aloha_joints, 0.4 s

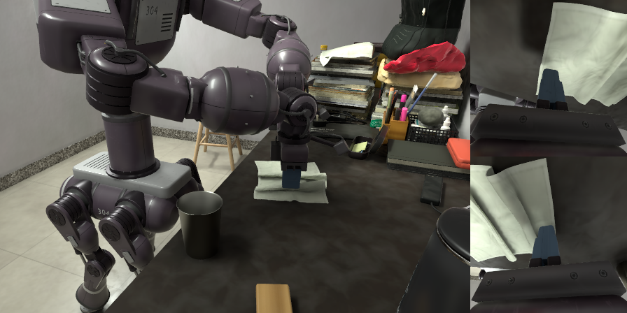R joints 64 53 -59 85 70 -79 24, 677 -261 796, 1 1 -100, 31 -95 0, 0. L joints 87 20 -83 75 75 -75 -86, 617 -80 797, 0 0 -100, 33 -95 0, 0. Torso joints 188. Camera 823 -959 1172, -34 85 -41, 93 37 0
[1.513, 0.352, -1.442, 1.313, 1.316, -1.314, -1.504, 0.00, 1.119, 0.933, -1.026, 1.475, 1.228, -1.379, 0.427, 0.00, 0.188]

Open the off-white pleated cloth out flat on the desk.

[1.485, 0.328, -1.476, 1.262, 1.298, -1.265, -1.522, 0.00, 1.094, 0.897, -1.039, 1.418, 1.199, -1.334, 0.404, 0.00, 0.188]
